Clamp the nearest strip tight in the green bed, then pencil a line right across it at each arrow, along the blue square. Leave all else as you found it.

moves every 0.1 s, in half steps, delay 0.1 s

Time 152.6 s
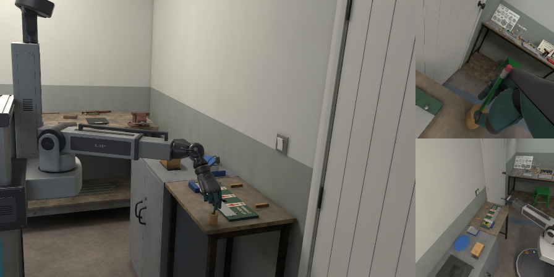C514 R523661618518598506539499408017t515532622i523565623m506564623r491531579l482532570e475613642

Rt500504500m500495500
Rt500504500i500496500m500495500
Rt500504500i500496499m500495500
Rt500505500i500495499m500495500
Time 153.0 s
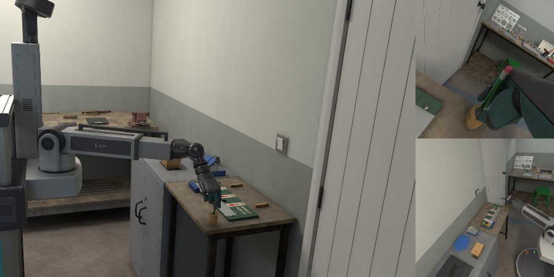C514 R523661618518598506539499408007t516537622i523561623m506558623r491531579l482532570e475613642

Rt499505500m500494500
Rt499500499i501500500m500500499
Ri500498500m500500499
Ri500496499
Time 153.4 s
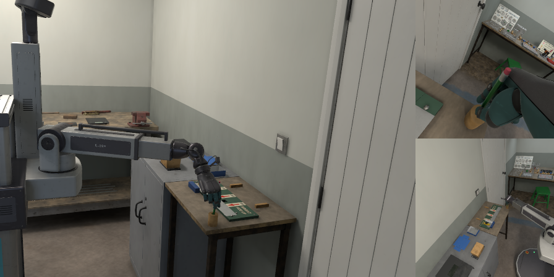C514 R523661618518598506539499408004t515538623i524557622m507557624r491531579l482532570e475613642

Ri500495499
Rt500505499i500499500m500497499r500500499
Rt502514495i499496499m499492497r500499496l501499498
Rt503522490i498493497m499488494l501499496
